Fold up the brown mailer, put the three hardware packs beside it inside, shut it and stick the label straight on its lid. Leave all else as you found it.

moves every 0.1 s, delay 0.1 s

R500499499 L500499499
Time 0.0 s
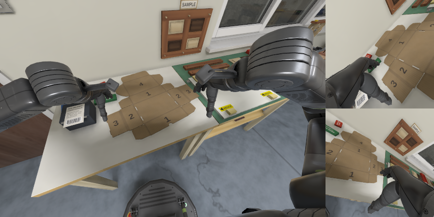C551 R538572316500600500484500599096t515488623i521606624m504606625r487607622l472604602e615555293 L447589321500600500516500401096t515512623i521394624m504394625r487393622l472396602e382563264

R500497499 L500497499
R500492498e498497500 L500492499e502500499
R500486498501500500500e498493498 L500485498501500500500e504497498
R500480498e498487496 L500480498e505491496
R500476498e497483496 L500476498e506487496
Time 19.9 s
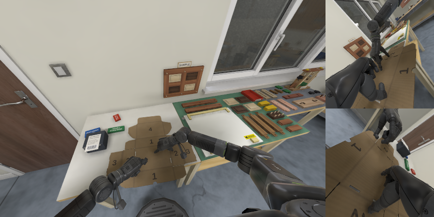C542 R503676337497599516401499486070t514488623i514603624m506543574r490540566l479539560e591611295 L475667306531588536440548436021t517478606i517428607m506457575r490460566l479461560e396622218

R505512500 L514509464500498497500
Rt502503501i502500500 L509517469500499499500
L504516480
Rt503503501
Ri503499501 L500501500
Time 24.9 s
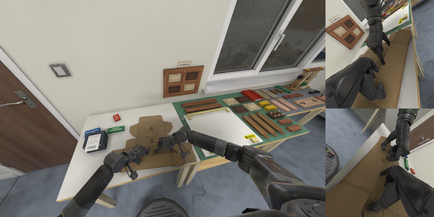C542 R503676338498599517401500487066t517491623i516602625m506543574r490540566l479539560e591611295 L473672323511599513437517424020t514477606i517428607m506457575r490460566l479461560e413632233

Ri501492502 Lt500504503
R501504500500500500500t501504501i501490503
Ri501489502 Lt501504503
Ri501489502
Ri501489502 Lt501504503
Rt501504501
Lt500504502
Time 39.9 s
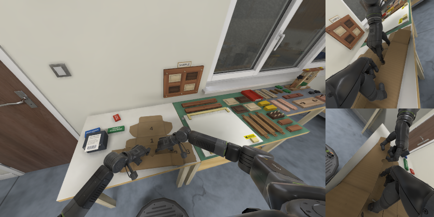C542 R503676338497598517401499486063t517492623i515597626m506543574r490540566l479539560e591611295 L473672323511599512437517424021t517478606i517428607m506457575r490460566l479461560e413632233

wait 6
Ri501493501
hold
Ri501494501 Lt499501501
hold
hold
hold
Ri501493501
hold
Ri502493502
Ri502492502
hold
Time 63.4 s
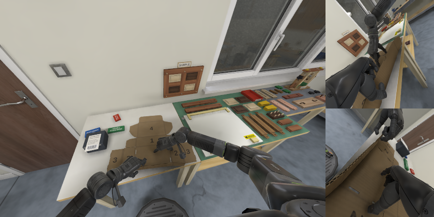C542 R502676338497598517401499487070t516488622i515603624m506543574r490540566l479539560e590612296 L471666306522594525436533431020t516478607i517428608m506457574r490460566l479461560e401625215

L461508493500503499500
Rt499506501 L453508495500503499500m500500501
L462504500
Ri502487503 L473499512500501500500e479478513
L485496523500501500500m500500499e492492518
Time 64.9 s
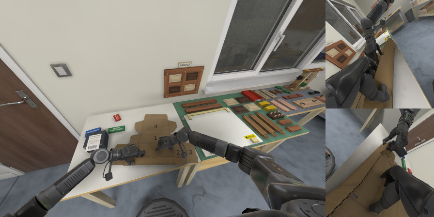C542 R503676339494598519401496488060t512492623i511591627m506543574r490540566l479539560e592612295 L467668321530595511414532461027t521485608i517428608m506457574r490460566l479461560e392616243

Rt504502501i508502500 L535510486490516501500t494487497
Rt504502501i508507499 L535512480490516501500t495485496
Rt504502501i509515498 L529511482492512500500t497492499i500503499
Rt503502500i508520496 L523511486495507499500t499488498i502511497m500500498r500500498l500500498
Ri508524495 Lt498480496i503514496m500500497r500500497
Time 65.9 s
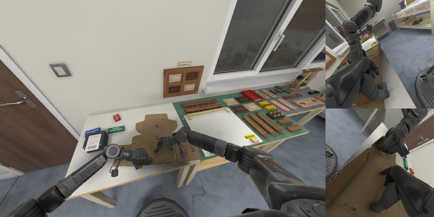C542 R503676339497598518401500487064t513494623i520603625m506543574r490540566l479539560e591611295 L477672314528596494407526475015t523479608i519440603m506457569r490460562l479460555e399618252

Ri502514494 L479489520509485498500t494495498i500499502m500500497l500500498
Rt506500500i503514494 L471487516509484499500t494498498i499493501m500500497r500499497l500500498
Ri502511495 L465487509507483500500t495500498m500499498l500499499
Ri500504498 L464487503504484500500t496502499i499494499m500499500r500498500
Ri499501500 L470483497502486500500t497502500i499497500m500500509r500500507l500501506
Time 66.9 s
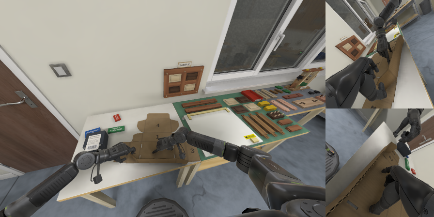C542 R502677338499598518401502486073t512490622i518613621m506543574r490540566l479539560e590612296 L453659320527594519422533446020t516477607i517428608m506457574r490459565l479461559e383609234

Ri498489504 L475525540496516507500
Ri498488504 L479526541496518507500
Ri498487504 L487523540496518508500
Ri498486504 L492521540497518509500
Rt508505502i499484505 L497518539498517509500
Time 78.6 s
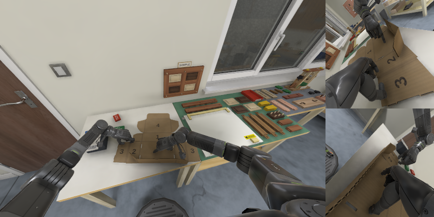C542 R501677337497598518401499486071t513487622i515604624m506543574r490540566l479539560e590612295 L440676350511599501401511488020t516478606i517428608m506457574r490459566l478461559e408608278

Rt506507502
hold
hold
hold
hold
hold
hold
hold
hold
hold
hold
hold
hold
Rt506506501
hold
hold
Rt506507502
hold
hold
hold
Rt506507502
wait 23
Ri502485504
hold
hold
hold
hold
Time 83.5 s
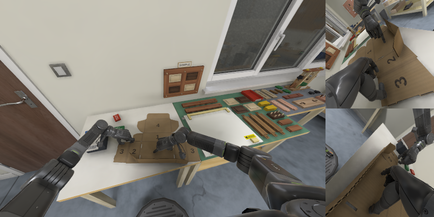C542 R502677337497598518401500486071t513488622i516605624m506543574r490540566l479539560e590612295 L440676350511599501401511488020t516478606i517428608m506457574r490459566l478461559e408608278

Ri501485503 L510484491500504501500
L520469482500508502500e479496487
L528466475500511502500e479495487
L531473472500513502500
L535479469500514502500
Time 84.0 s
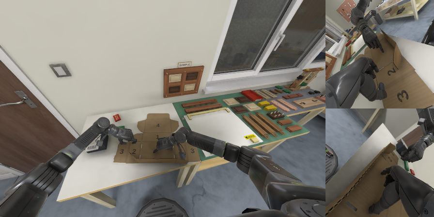C542 R502677337497598518401499486071t513488622i516605624m506543574r490540566l479539560e590612295 L448666342508600501400508499020t516478606i517428608m506457574r490459566l478461559e402606274

R506512498 L537482467500515502500
R504509498i500484504 L537486467499516501500
R502505497 L535489468499517501500
R501496497 L532495469500517501500
R501488498 L528501470500517500500
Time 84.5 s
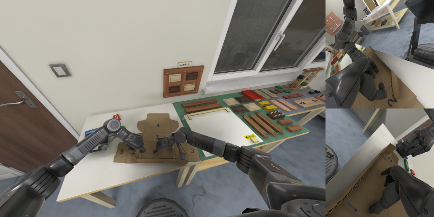C542 R501676336497599517401499486068t514489622i514602625m506543574r490540566l479539560e590612295 L466658325505600499404505527020t516478606i517428608m506457574r490459566l478461559e400607271

R499488499t502501501 L519506478499513500500
R494492498500500500500t498497500i500506499 L511510486499508500500
R491496497t497496500i500512497 L504514493
R491497498i500512497 L500517496
R492497498i500507498 L497512496
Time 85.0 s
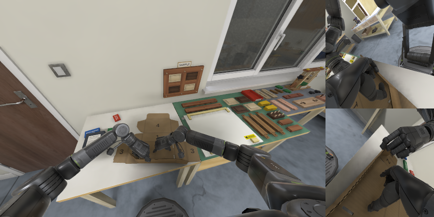C542 R499673336498599516401500486065t516490624i515597626m506543574r490540566l479539560e589611295 L472663317504600497409505542020t516478606i517428608m506457574r490459566l478461559e404610271

R492498497 L496504493
R492497497499500501500 L494499487
R492498497 L491499482501499500500
R492498498 L490499480500497500500
R492498498500499500500 L490499480500494500500e481497481
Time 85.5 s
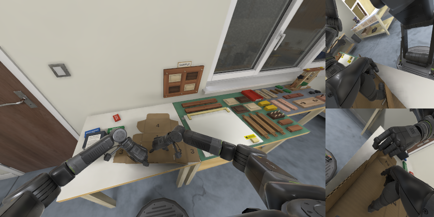C542 R495672335497599515401499486068t515490624i515603625m506543574r490540566l479539560e586612296 L469666312504600498409505541020t516478606i517428608m506457574r490459566l478461559e401611267

R494498498 L491499482500493499500
R498498499 L492499484500494500500t501501500
L495500489500495500500
L497500493
Lt502500500i500501499
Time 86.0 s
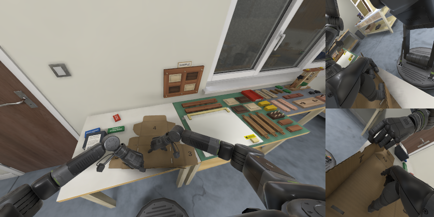C542 R493672334497599515401499485068t515490624i515603625m506543574r490540566l479539560e585612297 L466666304505600499405505532021t516478606i517428608m506457574r490459566l478461559e394610258

hold
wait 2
L500499499
R500499498 L500498498t502500501
Lt503500501
R500499498
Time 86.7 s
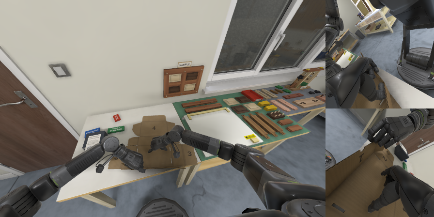C542 R493672334497599515401499485068t515490624i515603625m506543574r490540566l479539560e585612297 L466666304505600498405505532021t516478606i517428607m506457574r490459566l478461559e393610257

hold
hold
hold
R507502501500506500500 L500495505500503500500
R512506503500510500500 L499490511500505499500
R510513503500508500500 L498483512499497498500
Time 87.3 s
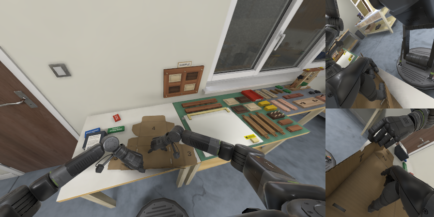C542 R494672334497599515401499488068t515490624i515603625m506543574r490540566l479539560e586612296 L466665304505600498406505533021t517478607i517428607m506457574r490459566l478461559e393610258

R505517501 L496480507499488496500t500500499
R502516498 L491485505499482495500t498500499
R503511496 L487494505499481495500
R504511497 L484499506499481495500
R504511498t502503501i501501500 L482500508500481494500
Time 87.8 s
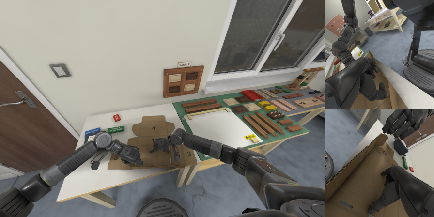C542 R496677336498599516400499495070t513488623i514603625m506543574r490540566l479539560e587614295 L462658309511599499402512515020t517478606i517429607m506457574r490459566l478461559e389608255

Ri502501500 L480499508500481494500
Rt503504502 L481500506500482494500
Rt504504502 L485500504501482494500
L488503502501482494500
Ri503501500 L491510500501482493500
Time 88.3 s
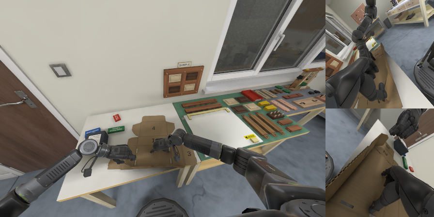C542 R496677336498599516400499496070t513488623i514603624m506543574r490540566l479539560e587614295 L453658312522598504404522482020t517478606i517429607m506457574r490459566l478461559e383606243

Rt503503501i502499500 L494518498502482493500
Rt502508503i501494502m500500499r500501499l500501499 L496522498503483494500
R504511498t502511503i501491502m500500497r500500497l501500497 L498521500503485495500
Rt502509503i501494502l501500497 L502513510501490497500e505507497
Rt502507502i501495501m500500497r500500497l501500497 L508504521500495499500
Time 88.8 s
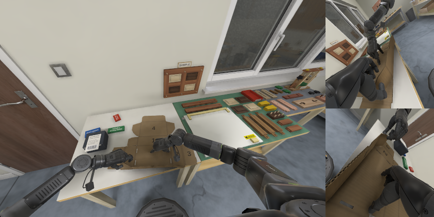C542 R496677336498599516400499495069t513488623i514602625m506543574r490540565l479539559e587614295 L450665312529595515415533458020t517478606i517429607m506457574r490459566l478461559e383608230

Rt503505502i502496502m500500497r500500497l500500498 L515497528
Rt503504502i502498501r500501498l500501498 L521496526
Rt503506502i502498501l500501499 L525496519500503501500
L528497511500505501500
Rt503507502i502496501 L531500504499510500500
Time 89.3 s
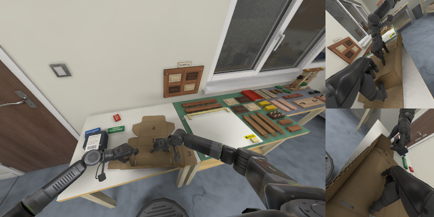C542 R496677336498599516400499496069t513488623i514602625m506543569r490540561l479540555e587614295 L458667323530594517419534453021t517478606i517429607m506457574r490459566l478461559e388613239

Rm500500499r500501499 L530501501499513500500t500499500
Rt502508502l500500499 L520501501499511500500
Rt502506502 L508500501
Rt502505502i501497502
Ri501498501m500500501r500500501l500500501
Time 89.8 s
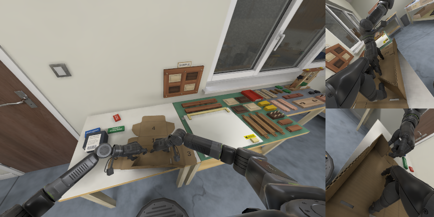C542 R496677336498599516400499496069t513488623i514603624m506543568r490541560l479540554e587614294 L469667323532594511412534466020t516478606i517429607m506457574r490459566l478461559e394616247

Rt502504501m500500502r500500502
Rl500500502
L501501501
Rt503506502i502497501 L501501502t501500501
Rt503505502i502498501 L501501502
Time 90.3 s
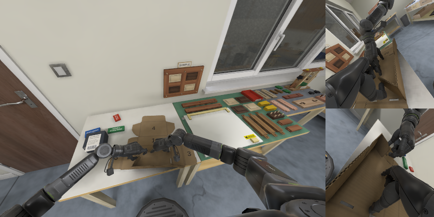C542 R496677336498599516400499496070t512488623i513602625m506543570r490541562l478540556e587614295 L469667323532594511412534466020t516478606i517429607m506457574r490459566l478461559e394616247

Ri502499501
Rt503504501m500500501r500499501
Rt502505502i501498501
hold
Rt502507502i501497501m500500499r500500499 L506502498498503501500
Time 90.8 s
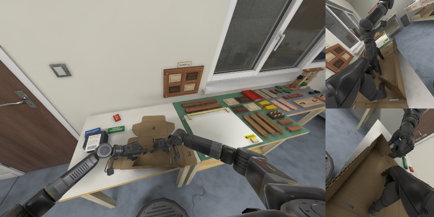C542 R496677336498599516400499496070t513488623i514602625m506543571r490541563l478540556e587614295 L469667324532594511412534466020t517478607i517429607m506457574r490459566l478461559e394616248

Rt503506502i502498501 L515507492494510502500t500500499
Rt503505502 L521511485491515503500
Rt503504502i502499501 L522512479490516504500
Rt503503501m500500501r500500501 L517511479492513504500
Rt502504502i501498501 L510507483494509503500
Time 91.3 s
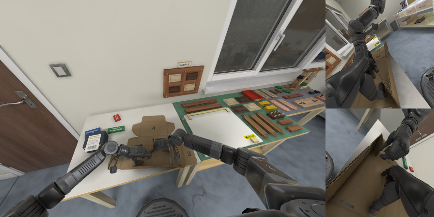C542 R496677336498599516400499496069t513489623i514603625m506543570r490541562l478540556e587614295 L475670319530595498407529477020t517478606i517429607m506457574r490459566l478461559e398617254

Rt502506502i501497501 L505504491497505501500
Rt502505502i501498501
Rt502505502i501497501m500500499r500500499 L501500500t501500501
L498498504501498499500
Rt503504502i502498501 L494495511504494498500
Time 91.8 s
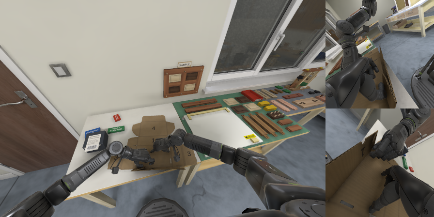C542 R496677336498599516400499496069t512489623i514603625m506543570r490541563l478540556e587614294 L478673312526596488404524486020t516478606i517429607m506457574r490459566l478461559e400618256

Rt503503501i502499500m500500501 L487491521507488497500
Rr500500501 L480489525509484497500
Rt503505502i502498501l501499501 L475489523509483497500e483494482
L471491516508483498500
Rt502505501i501500500 L468491511506483498500
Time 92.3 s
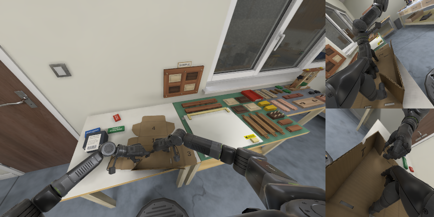C542 R496677336498599516400499496070t512487623i514602625m506543571r491540563l478540557e587614294 L471669322531595505410531470020t517478607i517429607m506457574r490459566l478461559e395617250

Rt502506502i501498501 L469489505503485499500
Rt502507502i501496501m500500499r499500499l500501499 L473484499501487500500
Rt503506502i502497501m500500498r499501498l500501498 L478481497500491500500
Rt503505502i502498501 L483481497500496501500
L482492505498502503500
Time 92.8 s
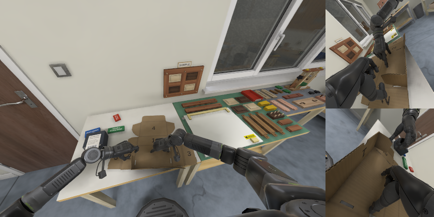C542 R496677336498599516400499495070t512488623i514603624m506543570r490541562l479540556e587614295 L456662324529594518420534451020t517478607i517429607m506457574r490459566l478461559e386611239

Rt503504502i502498501m500500501r500500501l500499501 L477509521497509505500
Rt503503501m500500502 L475521535496515507500
Ri502499500r500499502 L479525540496517508500
Rt503505502i502498501m500500502l501500501 L486524541497518508500
Rt502506502i501497501m500501500l501500500 L493522540498518508500
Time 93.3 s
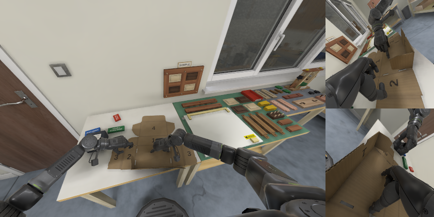C542 R496677336498599516400499496070t512488623i514602625m506543571r490541562l478539557e587614295 L445666334523597509410525464020t517478607i517429607m506457574r490459566l478461559e390610252

Ri501498501m500500499r500501499 L498518537498517508500
Ri501497501 L499515533499515508500
Rt502509503i501493502m500500498r500501498l500501498 L499513530499513507500
Rt502510503m500500497r500500497 L499509519499509505500
Rt502508503i501494502m500500497l500501498
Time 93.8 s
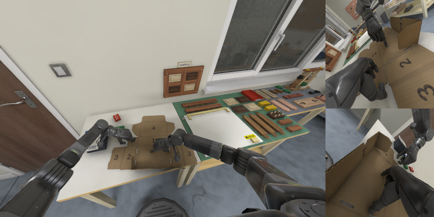C542 R496677335498599516400499495069t512489623i514603624m506544570r490541562l479540556e587614294 L442675351513599501401513491020t517478607i517429607m506457574r490459566l478461559e410606280

Rt502506502i501496501m500500497r500501498l500501498
Rt502505502i501497501m500500499
Rt503504502m500500501r500500501l501500500 L500500500
Ri502500500m500500503r500499502l501499502 L501502501
Rt503504501m500500503r500499503 L501507501
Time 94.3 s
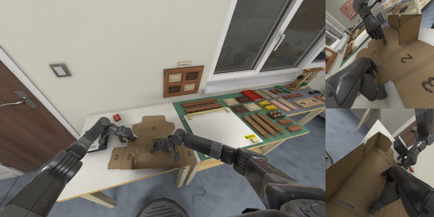C542 R496677336498599516400499495069t512488623i513602625m506544567r490542559l478541554e587614294 L442676353511599500401511494020t517478607i517429607m506457574r490459566l478461559e414604284

Rt503505502m500500503l500499502 L501510501
Ri501499501 L501509500
Ri501500500 L502505500
Ri501499501 L504502500
Rt502506502i501496501m500500499 L506501501
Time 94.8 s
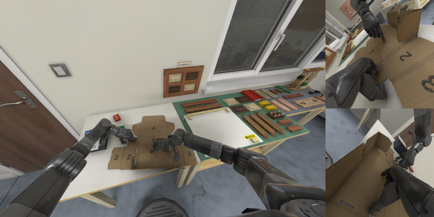C542 R496676335498599516400499495070t513488623i514603625m506544571r490541562l478539556e587614294 L442680353511599500401511494020t517478607i517429607m506457574r490459566l478461559e417605286

Rt502505502i501497501r500500499 L506500501
L505499501t499500500
Rt502505502i501499501 L505497500
Rr500500501 L505494500500500498500t499499499
Rt503506502i502498501 L505489502501500495500t499498498
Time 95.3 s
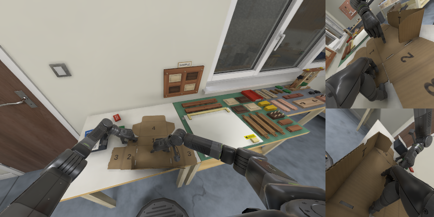C542 R496677336498599516400499495070t512488623i514602625m506544570r490541562l478539556e587614294 L444680353510599500401510494022t517480608i517429607m506457574r490459566l478461559e417605285

Rt503505502i502498501 L506484503501500491500t499497498
Rt503504502 L509479503501500489500
Ri501499500m500500501 L514478502500501487500t498496498
Rt502504501 L519479502500501487500t497495498
Rt502507502i501497501 L522484502500501488500
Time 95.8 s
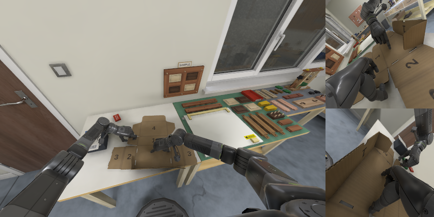C542 R497677336498599516400499495070t513487623i514602625m506544570r490541563l478539556e588614294 L446672354524597502403524494023t518480607i517429607m506457574r490459566l478461559e415605285

Ri502499501m500500499r500500499 L525489501500501492500t497495499
Rt503507502 L526496501
Rt503506502i502500500 L525502501500500501500e502504499
Rt503505502m500500501r500500501 L522508502499500506500
Rt503504502l501500501 L516511501498500513500t497504503
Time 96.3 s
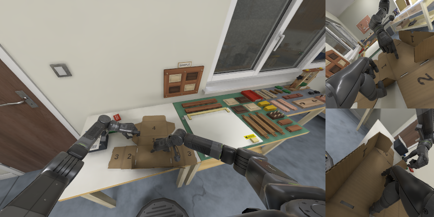C542 R497677336498599517400499496070t512488622i513603624m506544570r490541562l478539556e587614295 L455664355533594503406533494014t517472602i517429607m506457574r490459566l478461559e415606284

Ri502499501m500500502 L513512501498500515500t498507504
Rt503503501r500500501 L513504502500500514500t499504503
Rr500500501l500500501 L517505501500500510500t500503502
Rm500500501r500500501 L524507501t501503502
L529511502
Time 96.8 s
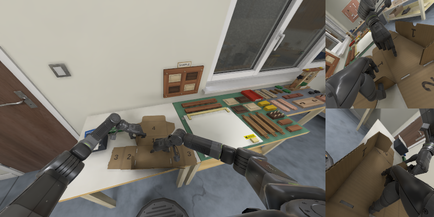C542 R496677336499599516400499496070t512488623i514603624m506544572r490541563l479539557e587614294 L461669355512599501401512494020t514478607i517429607m506457574r490459566l478461559e416605284

Rr500500501 L527518501
L522521501t501500500
L514518500t502499499
Rm500500501 L507511501
L503505500t501498499
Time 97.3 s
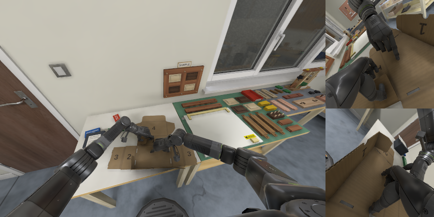C542 R496677335499599516400499496070t512488623i513603624m506544572r490541565l479539558e587614294 L473677355511599501401511494022t516480607i517429607m506457574r490459566l478461559e426608287

L500500500
L498497500499500500500
L493491501498501500500
L486481501496501500500
L478476500493501500500
